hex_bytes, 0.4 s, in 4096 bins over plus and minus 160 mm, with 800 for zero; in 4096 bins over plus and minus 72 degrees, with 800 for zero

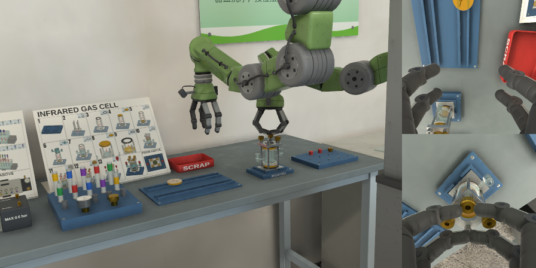R 221 335 1452, -5 99 -13, 96 0 -29, 12, tips 18 -15 131, 18 14 131, -18 6 130, -18 -6 130. L 0 288 1420, 0 100 0, -45 0 89, 74, tips 19 45 146, 18 -45 147, -18 -45 146, -18 45 146. Base. Camera 467, -1 21 98, 100 5 0

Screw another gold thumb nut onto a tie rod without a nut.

8537527F68C87FFD85FFF80080080080080080080080080080080080080480180180080080069C800800800800800800800800800800800800800800800
